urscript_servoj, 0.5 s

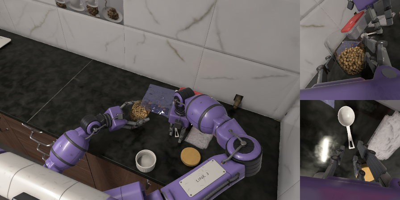R joints -43 101 62 97 -78 76 46, 451 -541 35, 0 0 -100, -63 -77 0, 36. L joints 82 6 -37 85 -126 43 -43, 580 -395 101, 20 -94 -26, -90 -8 -42, 88. Torso joints 344. Camera -83 -146 942, 63 -28 -73, -36 -93 5
servoj([-0.7456, 1.7566, 1.0814, 1.6945, -1.3699, 1.3262, 0.8092]) # right
rq_move(183) # right
servoj([1.4226, 0.0974, -0.6452, 1.4794, -2.1954, 0.7554, -0.7570]) # left
rq_move(79) # left
set_torso([0.344])

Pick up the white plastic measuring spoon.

servoj([-0.7571, 1.7746, 1.0339, 1.6892, -1.3680, 1.2632, 0.8077]) # right
rq_move(182) # right
servoj([1.4239, 0.0973, -0.6450, 1.4785, -2.1943, 0.7542, -0.7581]) # left
rq_move(115) # left
